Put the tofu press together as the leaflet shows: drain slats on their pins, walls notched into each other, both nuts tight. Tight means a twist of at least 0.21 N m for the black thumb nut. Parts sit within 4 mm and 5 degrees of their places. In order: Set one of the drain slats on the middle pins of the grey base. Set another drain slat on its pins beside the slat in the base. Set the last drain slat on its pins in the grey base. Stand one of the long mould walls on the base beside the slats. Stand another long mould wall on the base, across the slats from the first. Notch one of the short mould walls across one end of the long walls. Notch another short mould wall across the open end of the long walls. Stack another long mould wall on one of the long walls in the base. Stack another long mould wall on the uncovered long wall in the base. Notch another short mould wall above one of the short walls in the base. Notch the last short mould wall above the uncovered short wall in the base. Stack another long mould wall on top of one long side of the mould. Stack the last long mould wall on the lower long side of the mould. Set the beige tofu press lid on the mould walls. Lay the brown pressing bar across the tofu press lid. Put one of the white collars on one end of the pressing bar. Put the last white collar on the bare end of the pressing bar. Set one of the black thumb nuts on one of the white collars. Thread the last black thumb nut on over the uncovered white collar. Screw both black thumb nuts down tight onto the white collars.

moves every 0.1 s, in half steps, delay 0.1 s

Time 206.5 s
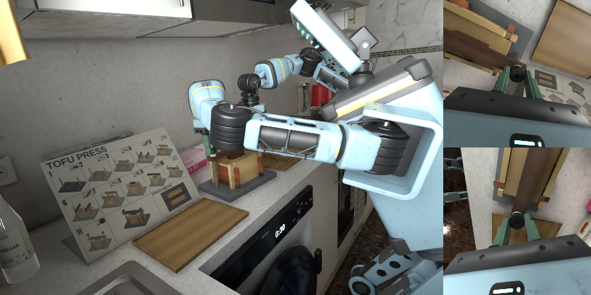C517 R527573517501600500405501531030e595507550 L485574479500600500441500420031e502535405

hold
hold
L501500501500524500500
L501500501500544500500
L501500501500534500500
hold
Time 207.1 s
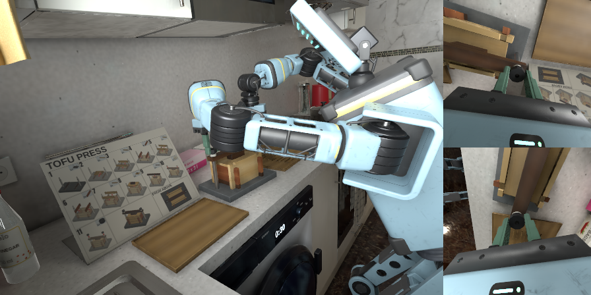C517 R527573517501600500405501531030e595507550 L485574479500600499426500432031e502535405

hold
L501500501501524499500
L501500501501544499500
L501500501501532501500
hold
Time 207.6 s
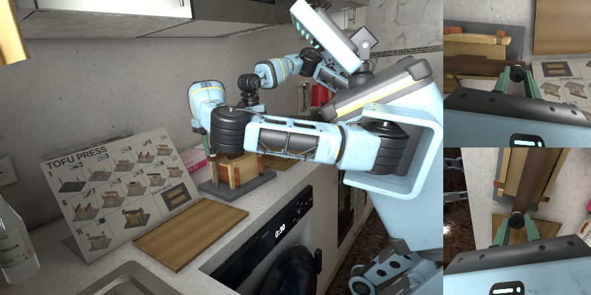C517 R527573517501600500405501531030e595507550 L485574479500600500414500449030e502536405

L501500501500506500500
hold
hold
L501500501500526500500e501496496
L501500501500544500500
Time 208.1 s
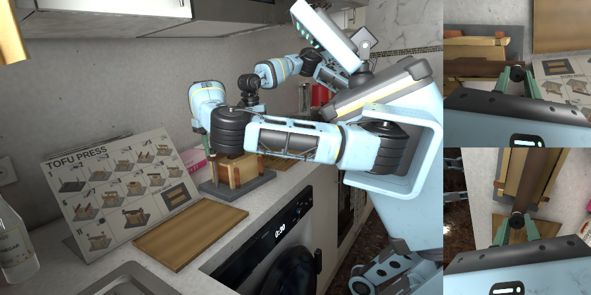C517 R527573517501600500405501531030e595507550 L485574479500600500412500452030e502536405

L501500501500534500500
hold
hold
L501500501500502500510
L501500501500502500508
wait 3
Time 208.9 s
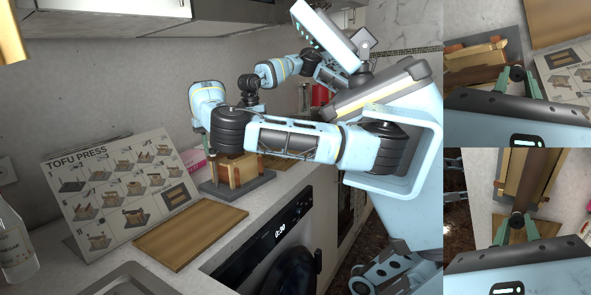C517 R527573517501600500405501531030e595507550 L485574479500600500405500469031e502536405

hold
L500500500500494500500
L500500500500452500500
L500500500500408500500e501494496
L500500500500388500500
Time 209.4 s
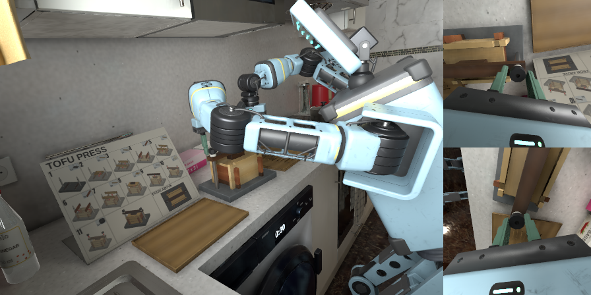C517 R527573517501600500405501531030e595507550 L486574479500600500420500440039e502536405

L500498500500382500500
L500500500499382499500e501490499
L501500499499382499500
L500498500500382500500
Re499500499 L501500501500382500500e501492499
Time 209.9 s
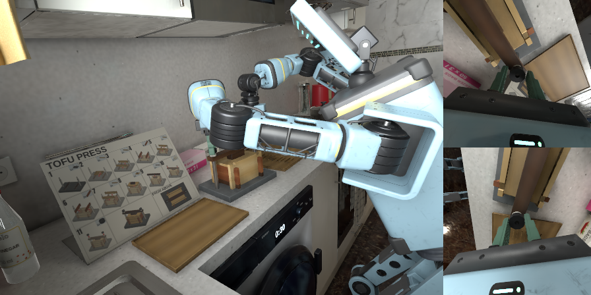C517 R527573517501600500405501531030e595506550 L485574479501600500517500401039e502534405

L501498501499382501500
L501498501497382500500
L500500500499384499500e503490500
L500500500500384500500
L501498499500382500500e502488494
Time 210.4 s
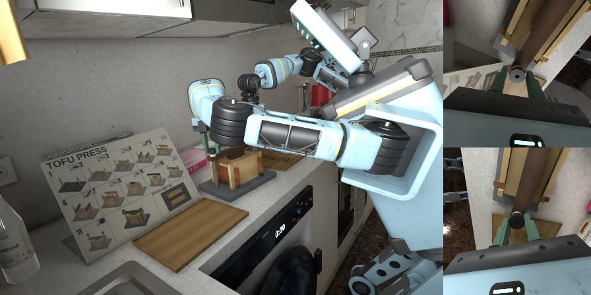C517 R527573517501600500405501531030e595506550 L485574479501600500591499460039e503532405

L500500500500382500500
L500500500499382499500e504486498
L501500501499384499500
L501498501500384500500
L501500501500382500500e503488500
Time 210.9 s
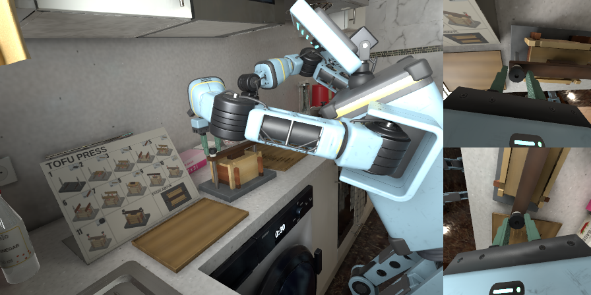C517 R527573517501600500405501531030e595507550 L486574479501600501578499563039e504529404

L500500500500382500500
L500500500500382500500e504484501
L501500499499382499500
L501498501499384499500
L501498501500382500500e506482502
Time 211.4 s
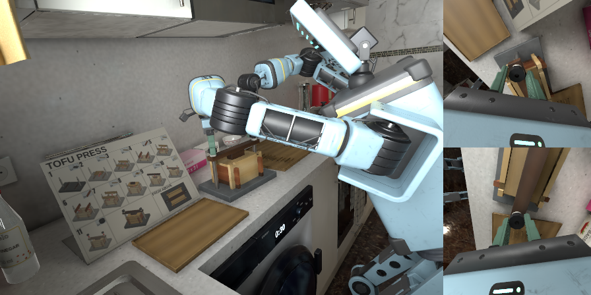C517 R527573517501600500405501531030e595507550 L485574479500600501469500595039e505525404

L501500501500384500500
L500498500500382500500
L500502500499390499461e507484504
L500498500500432500500
L501498501500476500500
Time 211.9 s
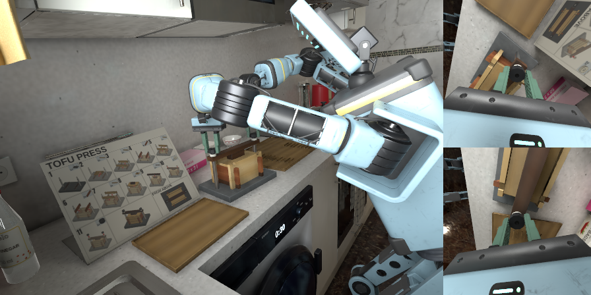C517 R527573517501600500405501531030e595507550 L485574479500600500405500531031e507521404

hold
L500498500500508500500
L500498500500546500500
L500498500501590501500
L500500500501612501500e494512498
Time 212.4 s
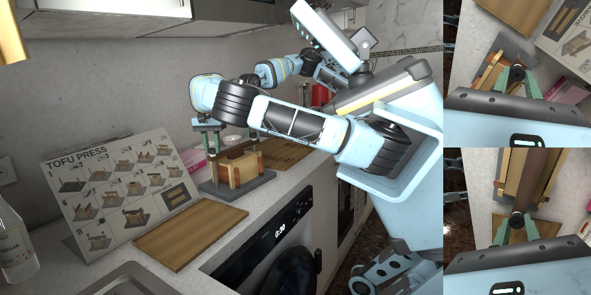C517 R527573517501600500405501531030e595507550 L486574479500600500413500549032e506522404

L500500500501616501500
L501500501500616500500
L501500501500616500500e496512502
L499500501501616501500
L500500503501616501500
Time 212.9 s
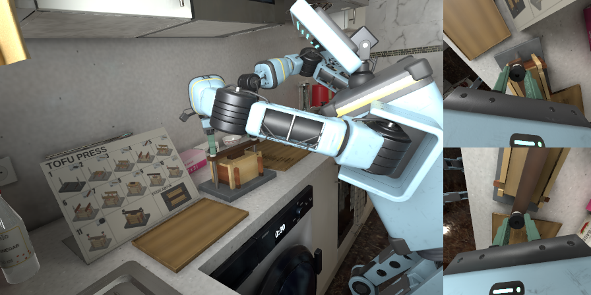C517 R527573517501600500405501531030e595506550 L486574479500600500500500600031e505526404

L500500503501614501500e497510500
L501500501503616500500
L501500501503616500500
L501500501500614500500e497512503
L501500501500614500500
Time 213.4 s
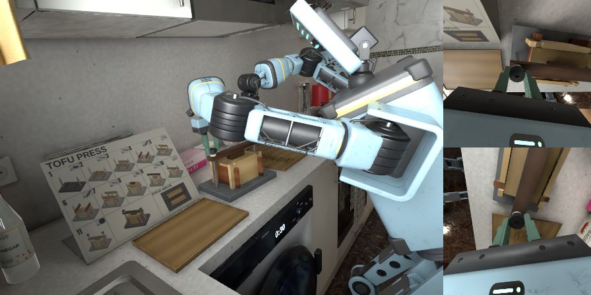C517 R527573517501600500405501531030e595507550 L485574479500600500592499540031e504530404

L501500501501614499500e497510503
L501500501503616500500
L501500501503616500500
L500502500501614499500e499506501
L500502500500616500500
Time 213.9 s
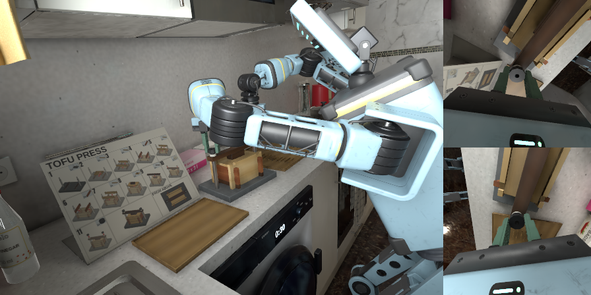C517 R527573517501600500405501531030e595507550 L486574479501600501586500449032e503532404

L500500500500614500500
L500500500500616500500e499508501
L500500500500616500500
L500500500500616500500
L501500501500614500500e499506501
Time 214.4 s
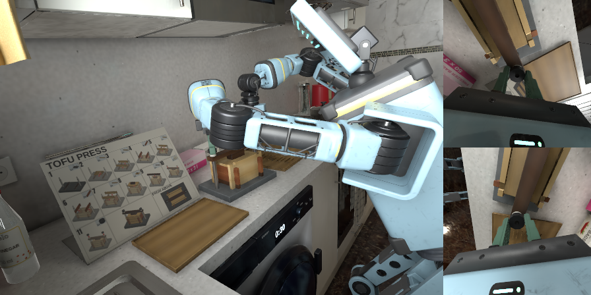C517 R527573517501600500405501531030e595506550 L485574479501600500498500400031e503534405

L501500501501606501500
L501500501500568500500
hold
L501500501500506500500
hold
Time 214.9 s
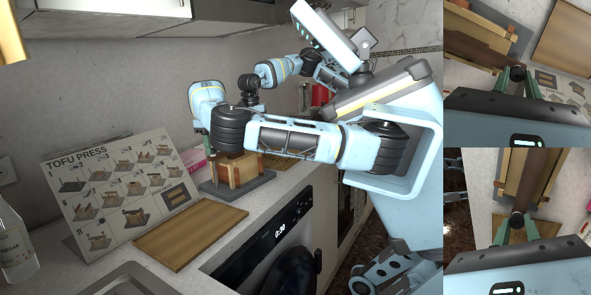C517 R527573517501600500405501531030e595507550 L485574479500600500441500420031e502536405

L501500501500506500500
L501500501500524500500
L501500501500542500500
L501500501500532500500
hold
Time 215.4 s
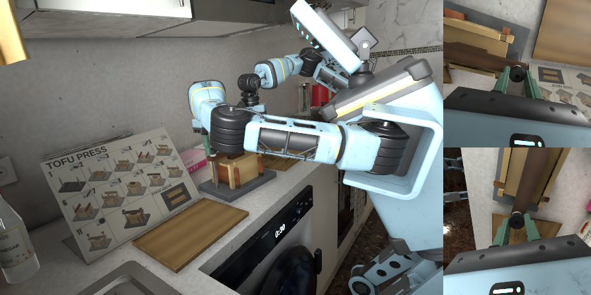C517 R527573517501600500405501531030e595507550 L485574479500600500425500434030e502536405

hold
L501500501500524500500e501496496
L501500501500544500500
L500500503501532499500
L500500503
